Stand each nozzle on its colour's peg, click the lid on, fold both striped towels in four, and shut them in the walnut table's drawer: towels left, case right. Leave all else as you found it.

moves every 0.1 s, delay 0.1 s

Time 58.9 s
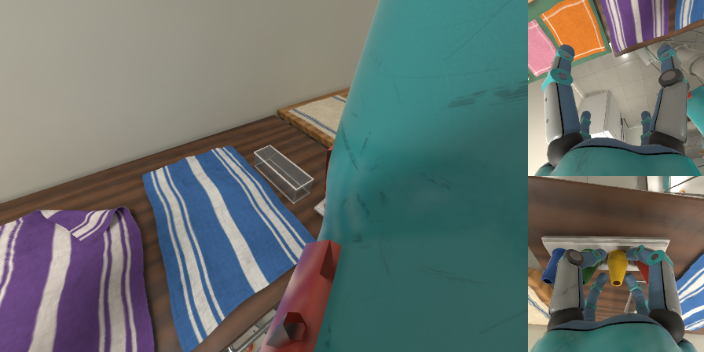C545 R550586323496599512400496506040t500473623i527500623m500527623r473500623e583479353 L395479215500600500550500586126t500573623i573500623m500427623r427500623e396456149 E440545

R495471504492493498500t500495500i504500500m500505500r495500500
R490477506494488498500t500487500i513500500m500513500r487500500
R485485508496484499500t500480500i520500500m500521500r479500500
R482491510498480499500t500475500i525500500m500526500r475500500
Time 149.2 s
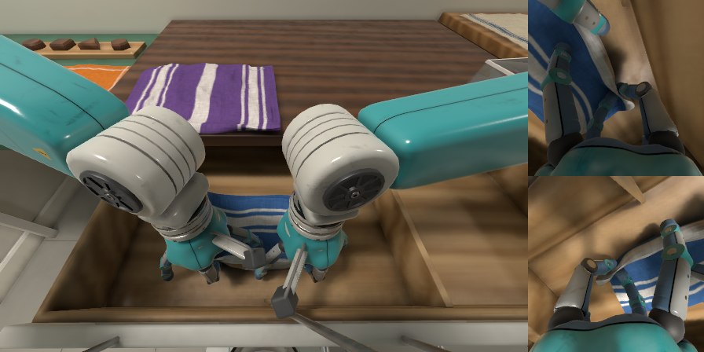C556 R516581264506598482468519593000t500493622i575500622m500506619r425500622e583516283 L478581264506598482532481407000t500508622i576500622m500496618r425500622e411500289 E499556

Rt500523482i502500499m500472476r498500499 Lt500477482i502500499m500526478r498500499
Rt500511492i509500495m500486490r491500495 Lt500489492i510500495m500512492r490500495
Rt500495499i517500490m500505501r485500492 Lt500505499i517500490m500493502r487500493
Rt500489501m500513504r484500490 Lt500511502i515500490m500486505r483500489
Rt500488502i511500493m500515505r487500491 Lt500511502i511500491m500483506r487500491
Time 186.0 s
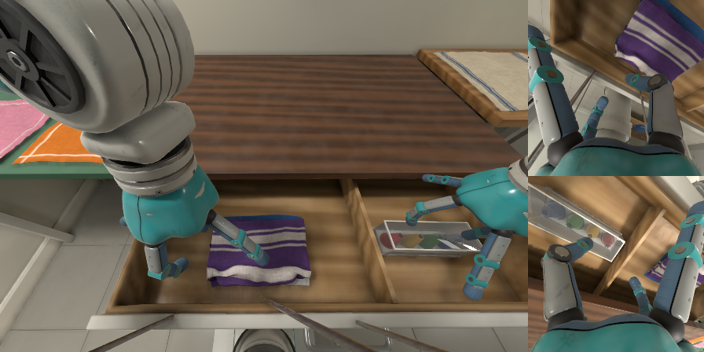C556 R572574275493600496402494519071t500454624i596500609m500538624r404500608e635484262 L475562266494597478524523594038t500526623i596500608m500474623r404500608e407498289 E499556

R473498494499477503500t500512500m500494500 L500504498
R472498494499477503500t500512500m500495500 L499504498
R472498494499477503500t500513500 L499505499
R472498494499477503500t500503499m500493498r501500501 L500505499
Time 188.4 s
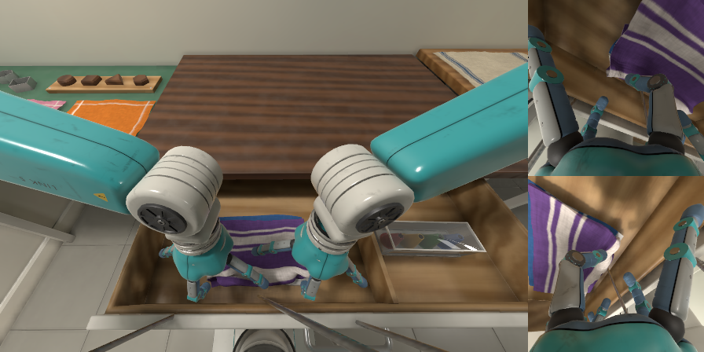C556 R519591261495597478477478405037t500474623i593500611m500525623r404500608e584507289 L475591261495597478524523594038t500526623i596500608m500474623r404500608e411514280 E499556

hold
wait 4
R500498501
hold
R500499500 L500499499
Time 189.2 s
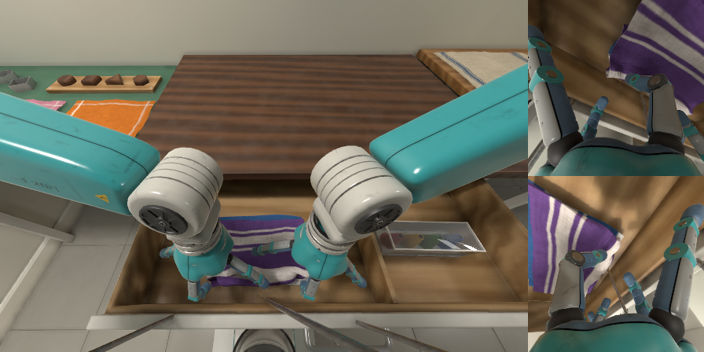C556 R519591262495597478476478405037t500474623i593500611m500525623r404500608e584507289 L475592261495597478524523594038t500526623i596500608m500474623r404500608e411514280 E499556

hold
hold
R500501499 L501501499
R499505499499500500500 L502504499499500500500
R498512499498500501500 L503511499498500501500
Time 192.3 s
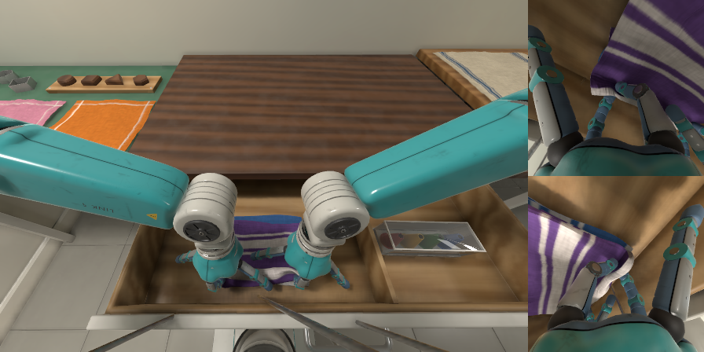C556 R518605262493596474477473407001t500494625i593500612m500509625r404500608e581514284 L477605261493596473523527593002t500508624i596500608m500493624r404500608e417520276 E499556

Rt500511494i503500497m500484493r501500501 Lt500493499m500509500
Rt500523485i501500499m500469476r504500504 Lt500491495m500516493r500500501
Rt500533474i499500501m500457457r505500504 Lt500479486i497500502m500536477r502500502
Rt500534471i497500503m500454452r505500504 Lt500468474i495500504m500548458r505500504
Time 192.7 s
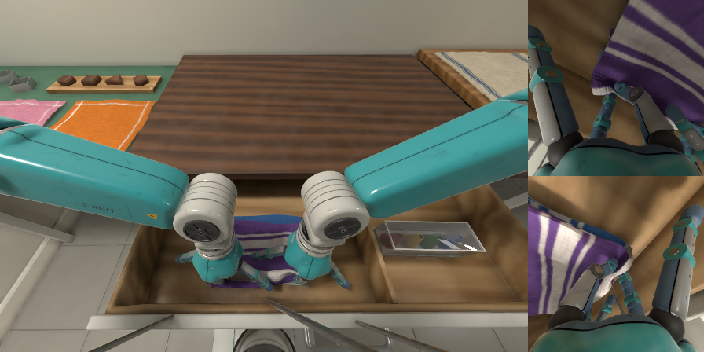C556 R518605262493596474477473407000t500495625i592500612m500509627r404500609e581514284 L477605261493596473523527593000t500507626i596500608m500494628r404500608e417520276 E499556

Ri496500503r505500504 Lt500465470i495500504m500549451r505500504
Ri495500503r505500504 Li495500504m500549452r505500504
Ri496500503r506500504 Li495500504r505500504
Ri495500503r506500504 Lt500466471i495500504r505500504
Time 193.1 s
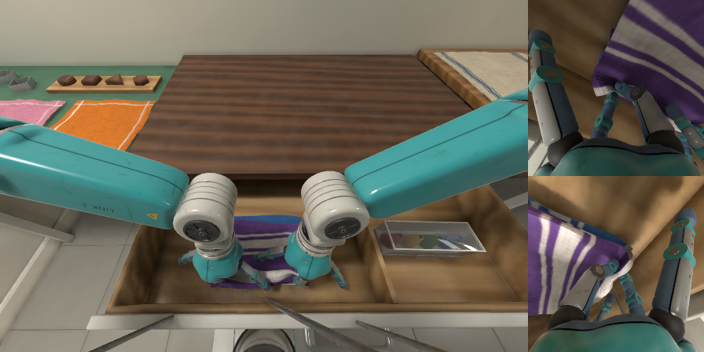C556 R518605262493596474477473407000t500497625i587500616m500509627r410500614e581514284 L477605261493596473523527593000t500508625i591500613m500496627r409500612e417520276 E499556

Ri495500503r506500504 Li494500504r506500504
Ri497500502r506500503 Li494500504r506500504
Ri497500501 Lr506500503
Ri498500501r503500502 Li496500502r506500503
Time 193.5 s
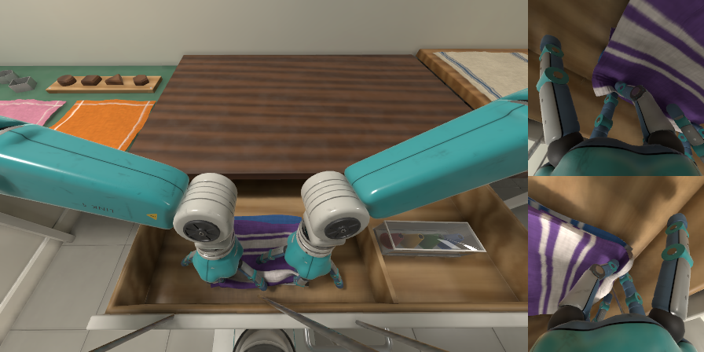C556 R518605262493596474477473407000t500497625i582500619m500509627r418500619e581514284 L477605261493596473523527593000t500508625i585500618m500496627r415500617e417520276 E499556

Rr504500502 Lr506500503
R500497500501500500500i497500501 L500497500501500500500i497500501r505500503
R500494502502500499500r502500501 L500494502502500499500i497500502r505500502
R500488505504500499500i497500501r501500500 L500488505504500499500i496500502
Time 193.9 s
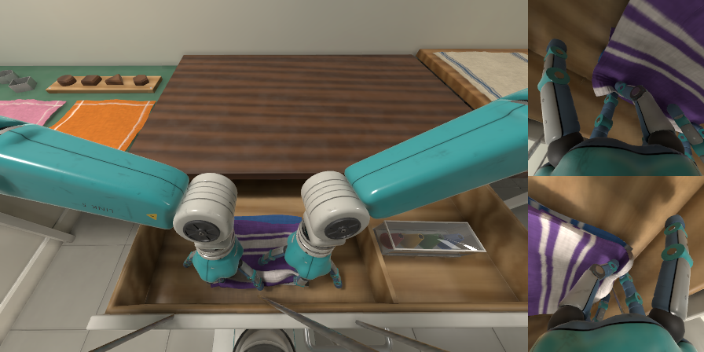C556 R518605262493596474477473407000t500497625i580500620m500509627r423500621e581514284 L477604261493596474523527593000t500508625i580500620m500496627r422500620e417520276 E499556

R500482507506500498500i497500501r501500500 L499482508506500498500
R500477509508500498500 L499478511508500498500i499500500
R500475510509500497500r501500500 L500476511509500498500i499500500e493486511
R500476510509500497500 L500478510508500498500i499500500
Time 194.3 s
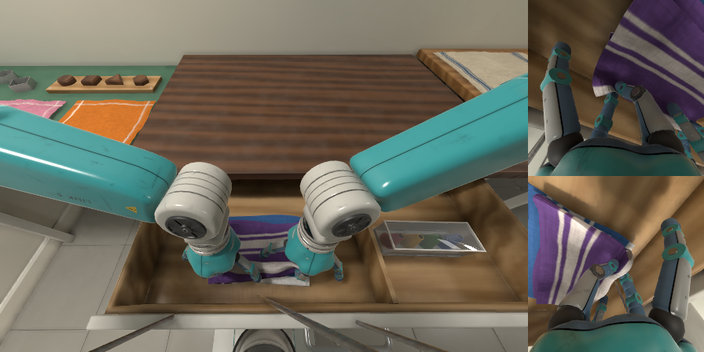C556 R518598265495598482476481405000t500497625i576500621m500509627r424500622e581510287 L477598264496598482524519595000t500508625i577500622m500496627r425500622e413516278 E499556

R500480508507500498500 L500481509507500498500
R500486504504500499500 L500487506505500499500
R500492502502500499500 L500493502503500499500
L500497501
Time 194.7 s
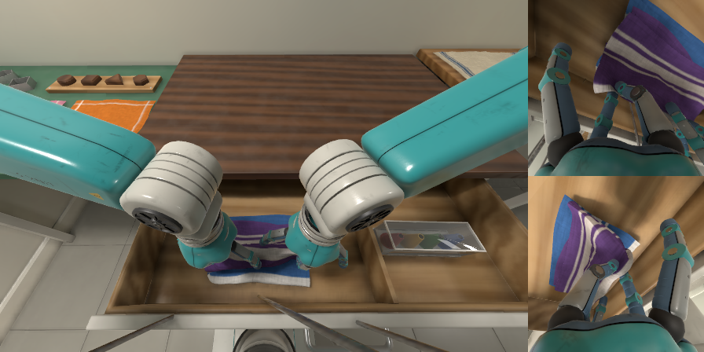C556 R518590269498600492476492403000t500497625i575500622m500509627r425500622e581506290 L477590268498600492524508597000t500508625i575500622m500496627r425500622e411512281 E499556

L500498500
hold
hold
R500497499501500500500 L500497500
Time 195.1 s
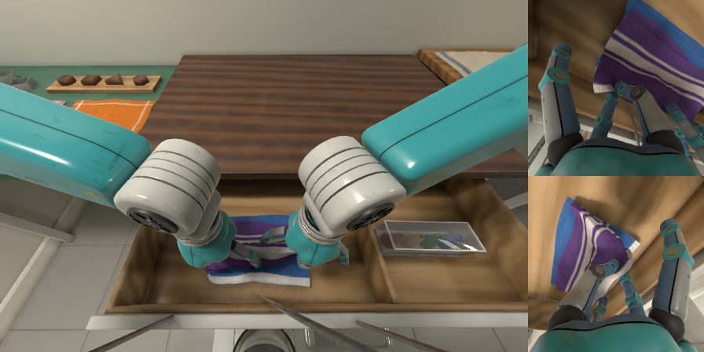C556 R518590269499600493476493403000t500497625i575500622m500509627r425500622e581505290 L477589269499600493524507597000t500508625i575500622m500496627r425500622e411512281 E499556

R500495500502500500500 L500495500501500500500
R500489500503500500500 L499490500502500500500
R500484501503500500500 L499485501503500499500
R501482501504500499500 L500482502504500499500
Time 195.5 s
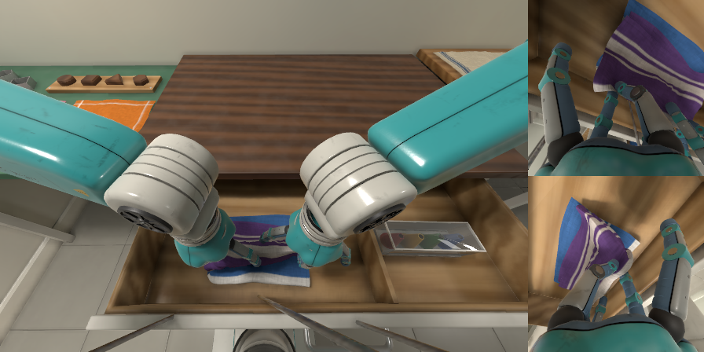C556 R518587269499600496476496403000t500497625i575500622m500509627r425500622e581505291 L477587269499600495524505597000t500508625i575500622m500496627r425500622e410511282 E499556

R501483501504500499500 L500483501504500499500
R500487500 L500488500
R500492500502500500500 L500492500
hold
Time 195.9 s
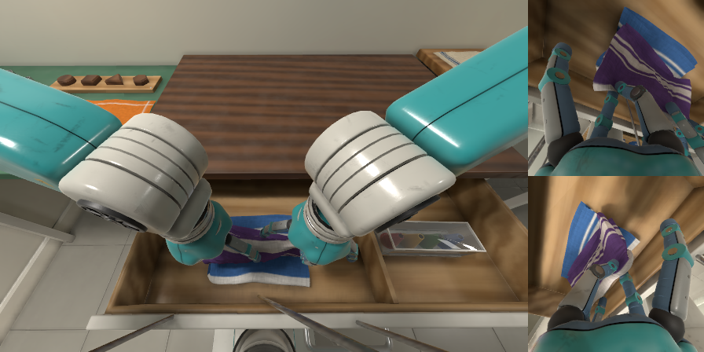C556 R518581270500600500476500403000t500497625i575500622m500509627r425500622e581501293 L477581270500600499524501597000t500508625i575500622m500496627r425500622e409508283 E499556

hold
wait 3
R500497501 L500497501502500500500
R500494504502500499500 L499494504503500500500
R500488510505500498500 L499488510506500499500
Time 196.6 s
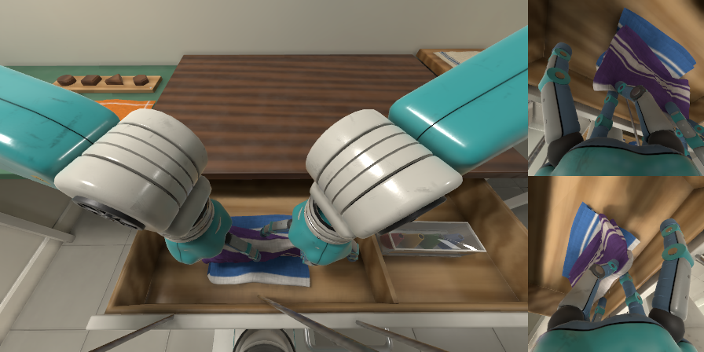C556 R518580270500600501476501403000t500497625i575500622m500509627r425500622e581501293 L477580270500600500524500597000t500508625i575500622m500496627r425500622e409508283 E499556

R500483516508499497500 L499483516509499497500
R501483522511500497500 L500483521511499497500
R501486525513500497500 L499486525513500497500e495488506
R500491529514500496500 L500491529514500496500
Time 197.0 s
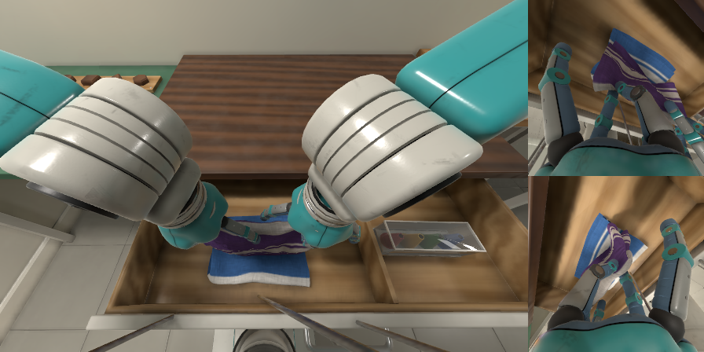C556 R518575277503599512476512404000t500497625i575500622m500509627r425500622e579496296 L477575277503599512523488596000t500507625i575500622m500496627r425500622e407505285 E499556

R500495531514500496500 L500495531514500496500
R500498529513500496500 L499498529514500497500
R500498525512500497500 L500498525512500497500
R500499517509500498500 L500499517508500498500
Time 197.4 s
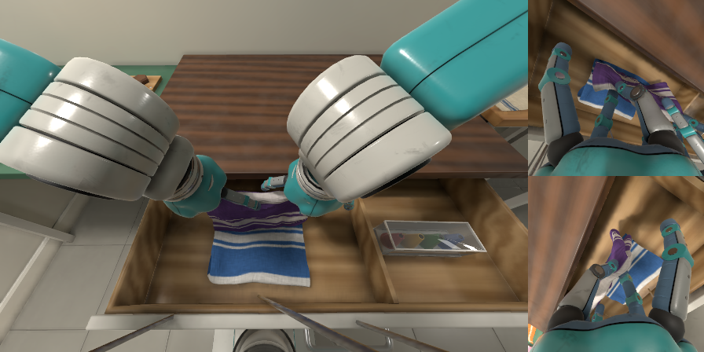C556 R519572290508595531478533408000t500497625i575500622m500509627r425500622e575493297 L477572290508594532522467592000t500507625i575500622m500496627r425500622e404502286 E499556

R500499509505500499500 L500499509505500499500
L500499503
hold
hold
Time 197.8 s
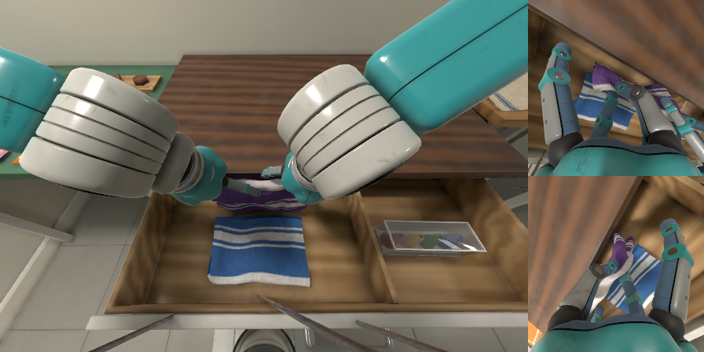C556 R518572296510591539478541411000t500497625i575500622m500509627r425500622e573492298 L477572296509591540522459589000t500507625i575500622m500496627r425500622e404502285 E499556

R500499500
hold
hold
hold
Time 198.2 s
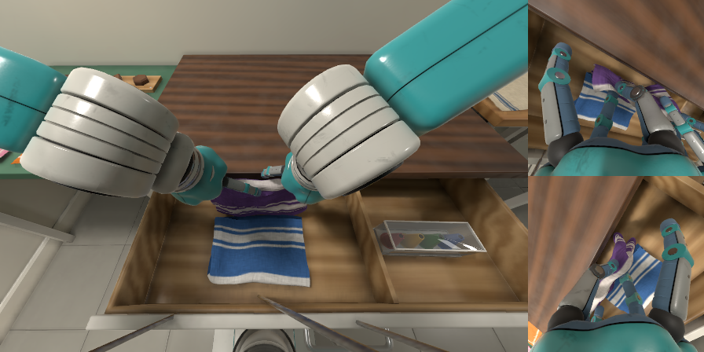C556 R518572296510591539478541411000t500497625i575500622m500509627r425500622e573492298 L477572296509591540522459589000t500507625i575500622m500496627r425500622e404502286 E499556

hold
hold
hold
hold
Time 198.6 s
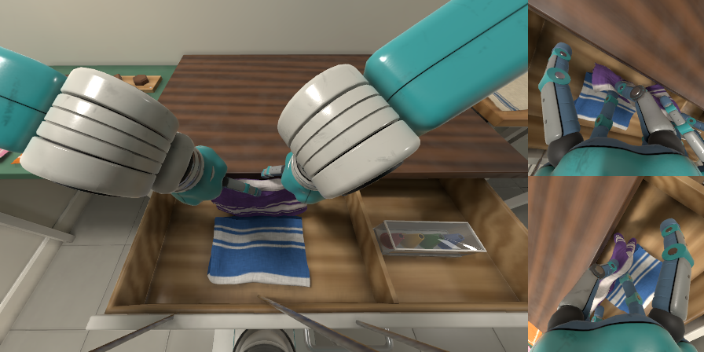C556 R518572296510591539478541411000t500497625i575500622m500509627r425500622e573492298 L477572296509591540522459589000t500507625i575500622m500496627r425500622e404502286 E499556

hold
hold
hold
hold
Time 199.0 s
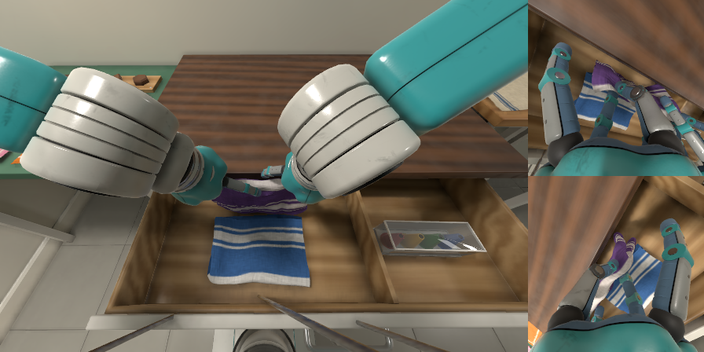C556 R518572296510591539478541411000t500497625i575500622m500509627r425500622e573492298 L477572296509591540522459589000t500507625i575500622m500496627r425500622e404502286 E499556

hold
hold
hold
hold
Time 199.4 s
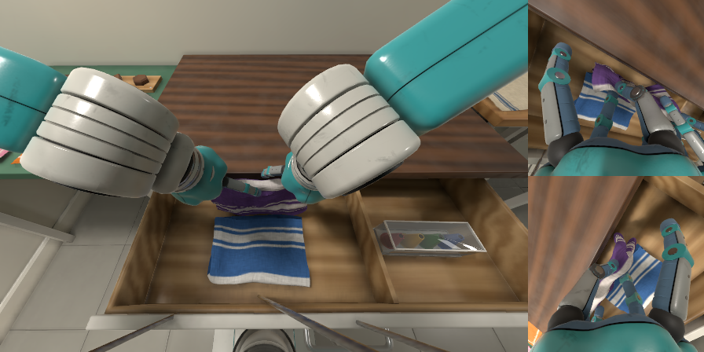C556 R518572296510591539478541411000t500497625i575500622m500509627r425500622e573492298 L477572296509591540522459589000t500507625i575500622m500496627r425500622e404502286 E499556

hold
R500500497 L500500498
R500502494499500500500 L500502495499500500500
R500506488497500501500 L500506488497500500500
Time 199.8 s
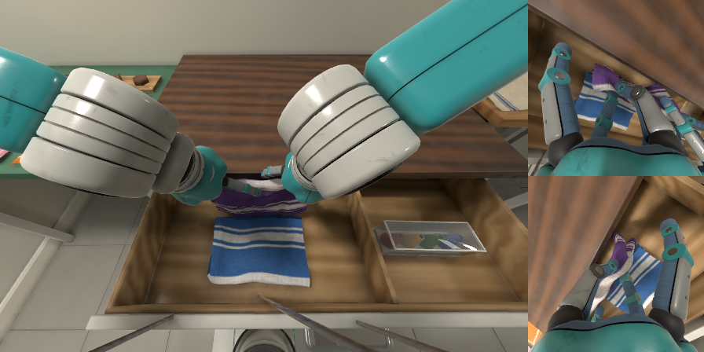C556 R518572296510591539478541411000t500497625i575500622m500509627r425500622e573493298 L477572296509591540522459589000t500507625i575500622m500496627r425500622e404502285 E499556

R500510483495500502500 L500511482495501501500e503505498
R501513476493500502500 L500514476492501502500
R500515473490500503500 L500515473490500502500
R500517471488500503500 L500517471487500503500
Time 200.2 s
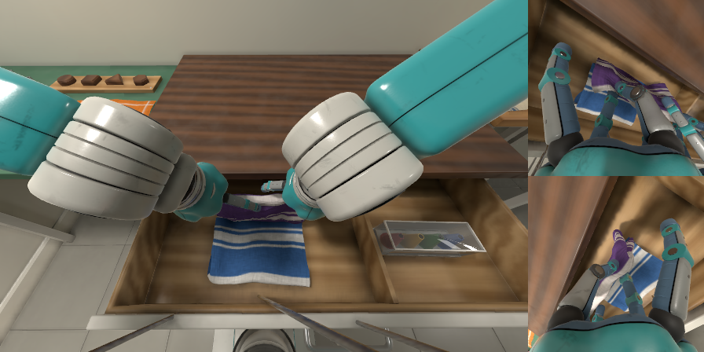C556 R519577289508594533478534409000t500497625i575500622m500509627r425500622e574497296 L477577289508594533523466591000t500507625i575500622m500496627r425500622e405504284 E499556

R500519472486500503500 L500518471486500504500
R500521474486500504500 L501520473486500504500
R500522476486500504500 L500522475486500504500
R500523479486500504500 L500523478487500503500
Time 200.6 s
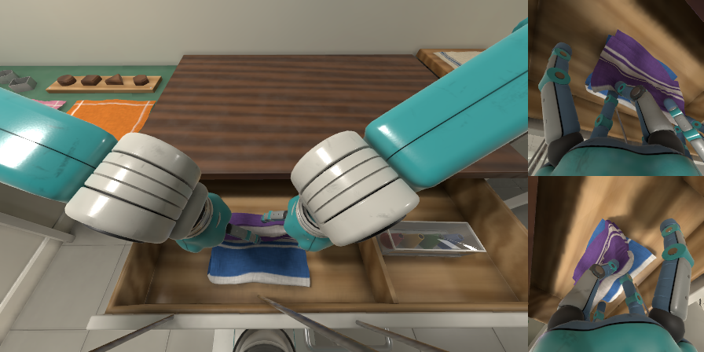C556 R518586276503599514476514404000t500497625i575500622m500509627r425500622e577503293 L477586276503599514524486596000t500507625i575500622m500496627r425500622e408510282 E499556

R500522482487500503500 L500522482488500503500e509509496
R500522484489500503500 L500522485488500503500
R500522486490500503500 L500521487489500503500
R500520488490500503500 L500520487491500502500
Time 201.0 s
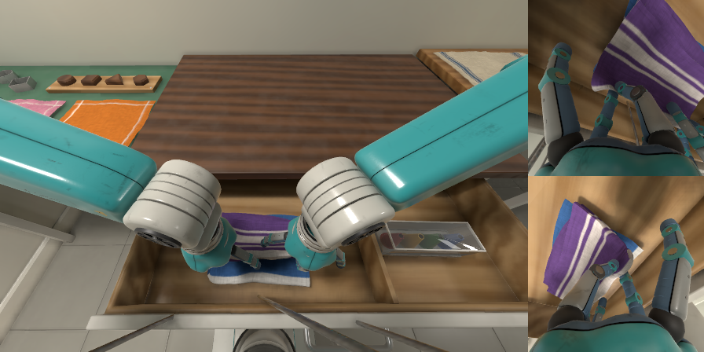C556 R518596268499600495476494403000t500497625i575500622m500509627r425500622e579509289 L477596268499600494524506597000t500508625i575500622m500496627r425500622e412514280 E499556

R500516490492500502500 L500517489492500502500
R500511493495500501500 L500511493494500501500
R500506496497500501500 L500506496497500501500
hold
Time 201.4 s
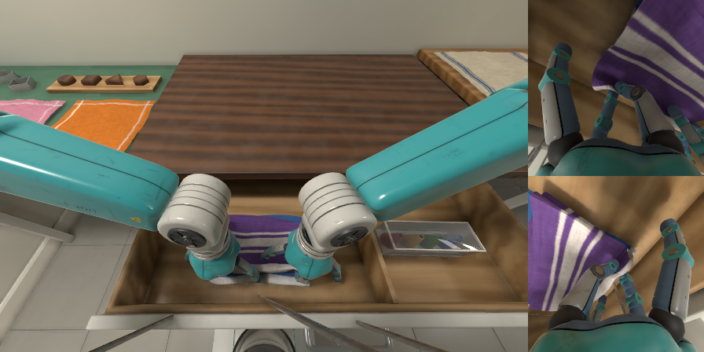C556 R519604264496598483476482404000t500497625i575500622m500509627r425500622e580513286 L477604264496598482524518595000t500508625i575500622m500496627r425500622e415518277 E499556

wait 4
R500499499 L500499500
hold
hold
hold
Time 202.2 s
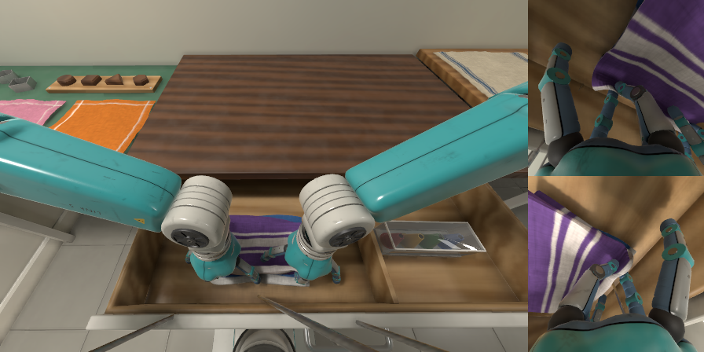C556 R518604263495598482476481405000t500497625i575500622m500509627r425500622e580513285 L477604263496598482524519595000t500508625i575500622m500496627r425500622e415518277 E499556

Rt500529475i502500499m500457458r498500499 Lt500469475i502500499m500545459r497500499
Rt500513488i510500495m500474479r491500496 Lt500484487i509500495m500527479r489500495
Rt500491498i513500493m500499493r485500491 Lt500504496i515500491m500502493r483500490
Rt500484500i516500490m500509497r485500491 Lt500511498i515500491m500485496
Rt500484500i513500491m500512497r489500492 Lt500512499i511500493m500482495r489500492
Rm500512500r492500494 Lt500510500i507500495m500482497r493500495
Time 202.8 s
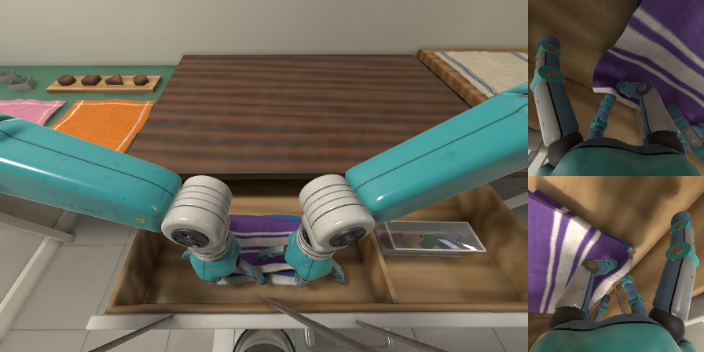C556 R518604263495598482476481405005t500490623i588500615m500509622r412500615e580513285 L477604263496598482524519595003t500512622i588500615m500495623r411500614e415518277 E499556

Rt500497500m500505501r495500496 Lt500503500i505500496m500492500r495500496
Lt500500501m500499502
Rt500501500
Rt500501500
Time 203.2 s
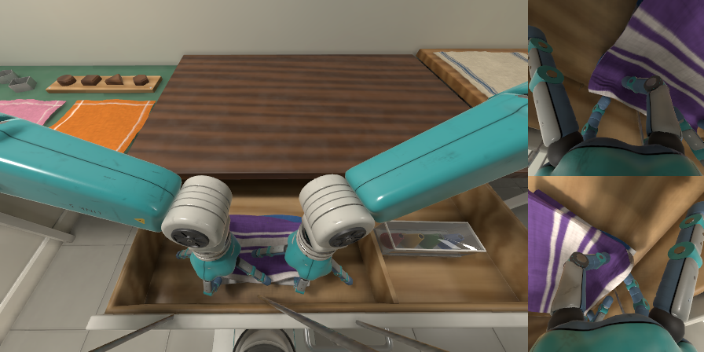C556 R518604263495598482476481405026t500480623i596500609m500520623r404500609e580513285 L477604263496598482524519595027t500520623i596500609m500479622r404500609e415518277 E499556

Lt500499500r498500498
hold
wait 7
R500499499499500500500 L500499499499500500500
R500499496 L500499497
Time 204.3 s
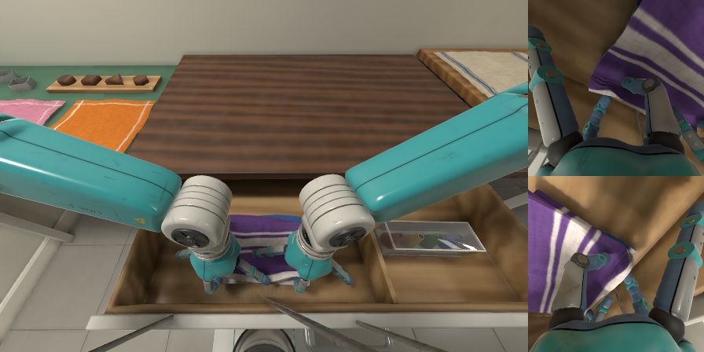C556 R518604263495598482476481405024t500481623i596500609m500519623r404500609e580513285 L477604263496598482524519595024t500519623i596500608m500481623r405500610e415518277 E499556

R500499493498500501500 L500498493498501501500
R500496491497500501500 L500496491497501501500
R500492491497501500500 L500492490497500501500
R500485493498501500500 L499485493
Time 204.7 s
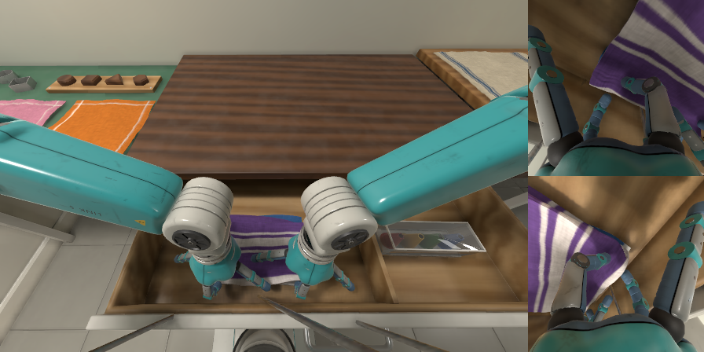C556 R518604260495597478476477405024t500481623i596500609m500519623r404500609e580513285 L477603260495597478524523594024t500519623i596500608m500481623r405500610e415519277 E499556

R500477497 L499476498499500500500
R501470503e505481512 L500469504
R503465509501501500500 L500465510500500500500
R508463511503504498500 L498461513
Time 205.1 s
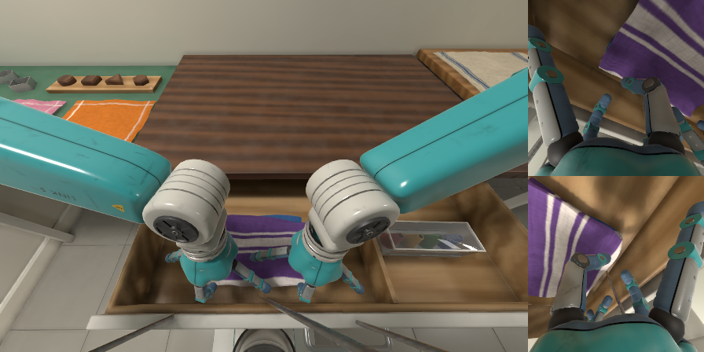C556 R519594260494597477476476406024t500481623i596500609m500519623r404500609e582509288 L477593260494597477524524594024t500519623i596500608m500481623r405500610e413515279 E499556

R515463509505508497500 L497459513501500500500
R523465506508512496500 L496457511
R530467502510516496500 L494457509e490474514
R530470499510517496500 L493460507
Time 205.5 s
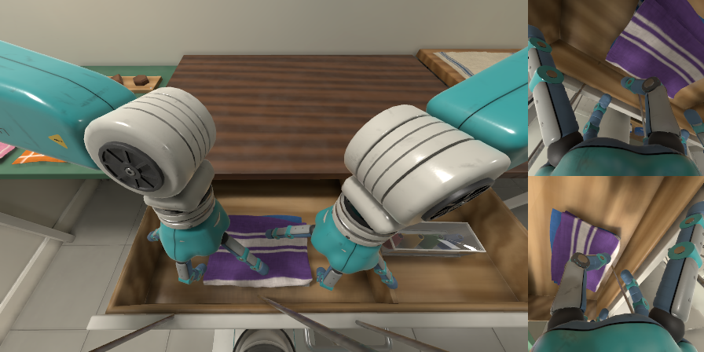C556 R526578264496599487462487409024t500481623i596500609m500519623r404500609e590499292 L475576266495597478524523594024t500519623i596500608m500481623r405500610e409506285 E499556

R527475498508515496500 L494466505
R520482499506512496500 L495475503
R512489499504507497500 L497485501
R505495499502503499500 L499493500
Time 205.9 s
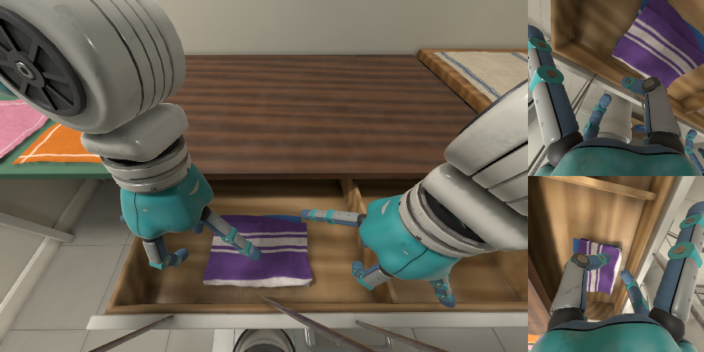C556 R537569264500600499443499418024t500481623i596500609m500519623r404500609e600495290 L473563268495597478524523594024t500519623i596500608m500481623r405500610e405497289 E499556

R502498499
hold
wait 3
Rt500497501i499500501m500502501r501500501
Rt500485505i494500505m500515504r506500505
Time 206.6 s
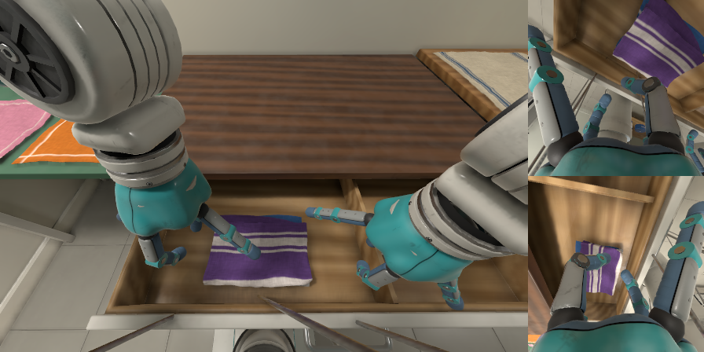C556 R537568264500600500442500418024t500481623i596500609m500519623r404500609e601494290 L473562268495597478524523594024t500519623i596500608m500481623r405500610e405496289 E499556

Rt500467505i486500510m500534504r515500510
Rt500458500i480500512m500546500r520500512
Rt500463496i482500510m500540496r518500510
Rt500476495
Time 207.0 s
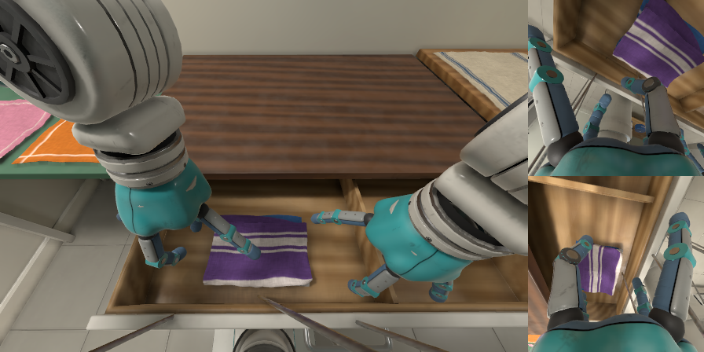C556 R537568264500600500442500418098t500444627i580500620m500556628r420500619e601494290 L473562268495597478524523594024t500519623i596500608m500481623r405500610e405496289 E499556

Rt500489497
Rr502500501
hold
R501499499t500508500i491500500m500492500r509500500
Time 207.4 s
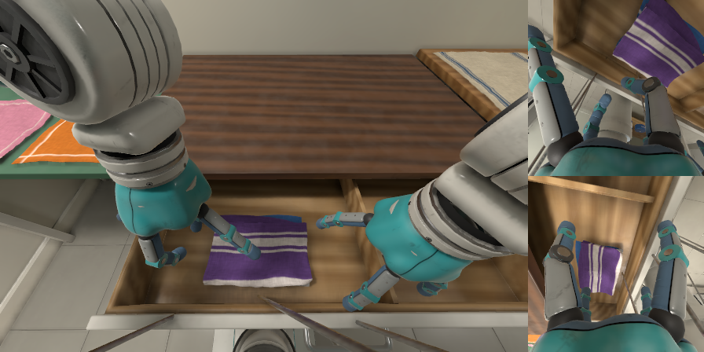C556 R537568264500600500442500418126t500428624i573500623m500572623r427500623e601494290 L473562268495597478524523594024t500519623i596500608m500481623r405500610e405496289 E499556

Rt500512500i488500500m500489500r512500500
R504499497500501500500t500511499i489500499m500489499r511500499
R507499496t500508499i490500499m500490499r510500499
R510500495500502500500t500506500i489500500m500490500r511500500
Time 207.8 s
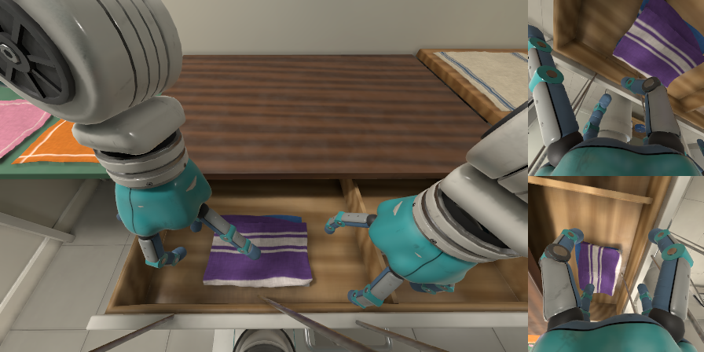C556 R539568263500600500442500419107t500440623i560500623m500560623r440500623e602494289 L473562268495597478524523594024t500519623i596500608m500481623r405500610e405496289 E499556

R512500493500503500500t500505500i488500500m500488500r513500500
R514500492500503500500t500505500i488500500m500488500r513500500
R515501493500503500500t500506500i488500500m500489500r512500500
R515501493500504500500t500508500i488500500m500488500r512500500
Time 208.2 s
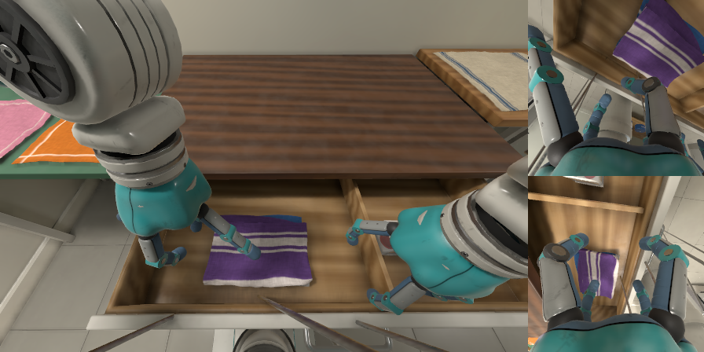C556 R544569261500600500439500421087t500446623i547500623m500547623r454500623e607494287 L473562268495597478524523594024t500519623i596500608m500481623r405500610e405496289 E499556

R515500492500504500500t500509500i488500500m500488500r512500500
R515500492500503500500t500509500i488500500m500488500r512500500
R515501492500503499500t500509500i488500500m500488500r512500500
R514501492500503500500t500512500i488500500m500487500r512500500
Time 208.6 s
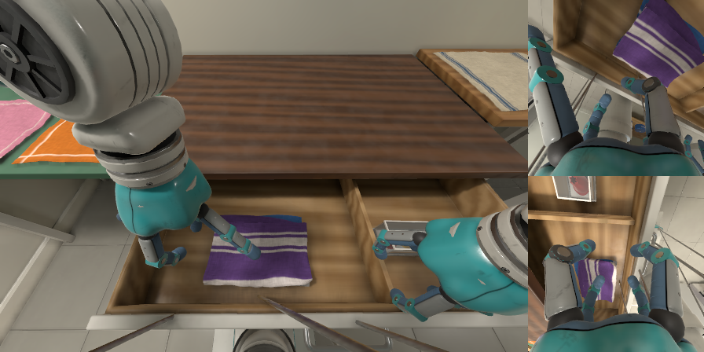C556 R550570258500600500434500425063t500457623i533500623m500534623r468500623e613494283 L473562268495597478524523594024t500519623i596500608m500481623r405500610e405496289 E499556

R514500493500503500500t500512500i494500500m500494500r505500500
R516501492500503500500t500512500i494500500m500494500r505500500
R517502490499503500500t500510500i498500500m500498500r501500500
R520505486499502500500t500507497i486500495m500486495r514500495
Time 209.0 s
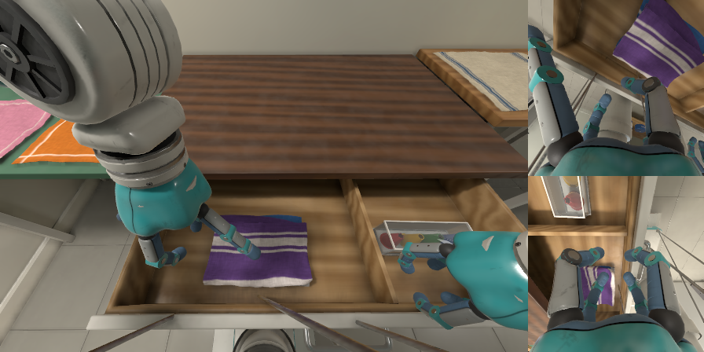C556 R557570254500600499431499428039t500471623i524500623m500524624r476500623e620492278 L473562268495597478524523594024t500519623i596500608m500481623r405500610e405496289 E499556

R523509480498502500500t500503500i498500500m500498500r502500500
R519510477t500506498i493500497m500492497r507500497e505495497
R511508479501500500500t500513495i485500492m500485492r514500493e478489529
R506505482t500500501i501500501m500501501r499500501e458489545
